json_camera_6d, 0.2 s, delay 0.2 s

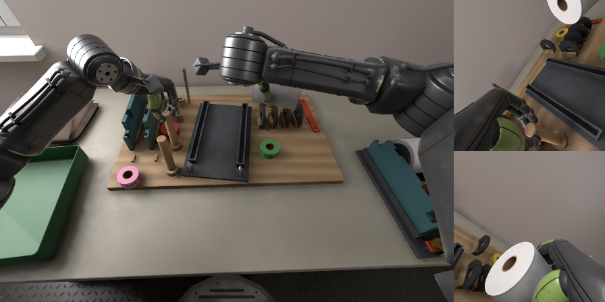R 118 -160 529, 39 38 84, 29 -91 28, 84, tips 15 -2 124, 21 97 126, 4 97 125, -13 98 122, -28 94 107. L -159 -98 572, 0 62 79, -47 69 -55, 16, tips 16 -31 124, 24 -61 125, 6 -61 125, -10 -40 65, -21 -39 59. Base. Head 0 52. Camera 545, 0 -62 -79
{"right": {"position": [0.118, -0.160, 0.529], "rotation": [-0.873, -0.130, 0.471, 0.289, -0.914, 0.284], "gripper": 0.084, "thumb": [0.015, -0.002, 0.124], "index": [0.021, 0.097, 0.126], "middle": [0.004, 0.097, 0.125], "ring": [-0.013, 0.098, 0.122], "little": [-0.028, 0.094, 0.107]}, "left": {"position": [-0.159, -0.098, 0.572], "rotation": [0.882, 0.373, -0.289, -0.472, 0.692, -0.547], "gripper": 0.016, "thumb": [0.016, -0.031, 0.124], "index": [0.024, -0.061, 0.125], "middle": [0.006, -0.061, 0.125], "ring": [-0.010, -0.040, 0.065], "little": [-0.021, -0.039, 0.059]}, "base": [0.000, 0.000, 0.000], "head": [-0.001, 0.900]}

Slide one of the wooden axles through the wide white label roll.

{"right": {"position": [0.117, -0.161, 0.527], "rotation": [-0.872, -0.129, 0.472, 0.289, -0.914, 0.284], "gripper": 0.069, "thumb": [0.015, 0.033, 0.122], "index": [0.020, 0.082, 0.127], "middle": [0.004, 0.087, 0.125], "ring": [-0.012, 0.091, 0.122], "little": [-0.028, 0.095, 0.108]}, "left": {"position": [-0.159, -0.098, 0.572], "rotation": [0.882, 0.373, -0.289, -0.472, 0.692, -0.546], "gripper": 0.000, "thumb": [0.018, -0.057, 0.114], "index": [0.022, -0.047, 0.120], "middle": [0.006, -0.048, 0.119], "ring": [-0.010, -0.040, 0.061], "little": [-0.020, -0.039, 0.055]}, "base": [0.000, 0.000, 0.000], "head": [-0.001, 0.900]}
